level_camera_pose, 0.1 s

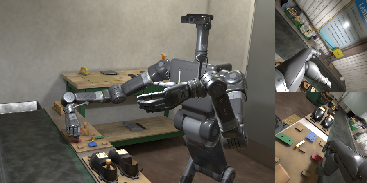R -312 652 1533, 1 100 -1, 45 -1 -89, 21, tips 17 21 107, 17 71 107, 7 44 74, -10 40 66, -22 39 59. L 50 243 1003, -83 12 54, 49 -29 82, 96, tips 15 12 123, 21 -106 124, 4 -106 125, -13 -107 122, -28 -104 102. Base. Camera 688, 1 24 97, 100 -4 0
R422663633501600499545499411021t500500500i500500500m500500500r500500500l500500500 L512561501417512554549471582096t500500500i500500500m500500500r500500500l500500500 B500500500

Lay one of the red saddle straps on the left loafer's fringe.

R422663633501600499545499411019t501502500i500499500m499500500l500500499
